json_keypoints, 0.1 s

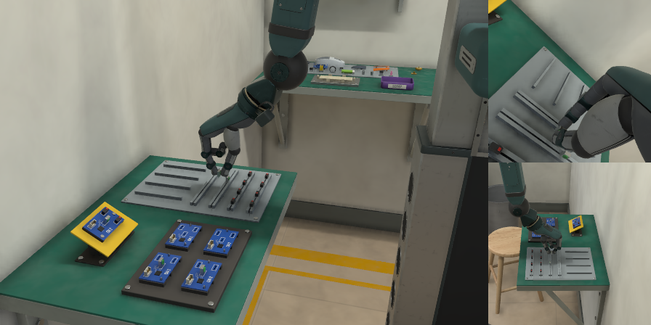R 22 -501 49, -2 -3 -100, -8 -100 3, 0, tips 15 37 124, 16 56 125, 7 43 72. Base. Camera 793 -258 427, -88 -22 -41, -24 97 0
{"arm": {"points": [24.2, -497.3, 168.9, 22.4, -491.3, 48.6, 20.8, -511.2, 49.3], "thumb": [15.0, 36.8, 124.3], "index": [16.1, 55.5, 125.3], "middle": [6.6, 43.2, 71.5]}, "base": [0.0, 0.0, 0.000]}

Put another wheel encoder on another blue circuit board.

{"arm": {"points": [21.5, -498.9, 167.8, 19.3, -493.4, 47.6, 17.7, -513.3, 48.4], "thumb": [15.2, 38.1, 123.7], "index": [16.2, 54.0, 124.8], "middle": [6.6, 43.0, 71.4]}}
